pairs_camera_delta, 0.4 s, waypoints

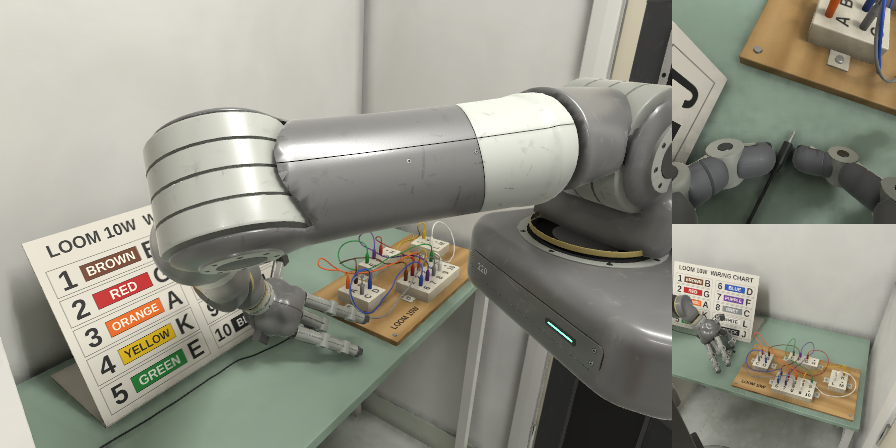R -66 203 938, 36 45 82, 91 5 -42, 13, tips 0 -19 158, 30 125 157, 0 17 160, -30 125 157. Base. Camera 562, 1 -92 -38

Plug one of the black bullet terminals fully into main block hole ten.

position x=+0 y=+8 z=+3 rotation rx=-0.1 ry=-0.1 rz=+0.1 grip=+1 thumb thumb_x=+0 thumb_y=+0 thumb_z=+0 index index_x=+0 index_y=+0 index_z=+0 middle middle_x=+0 middle_y=+0 middle_z=+0 | base forward=+0 left=+0 turn_left=+0.0
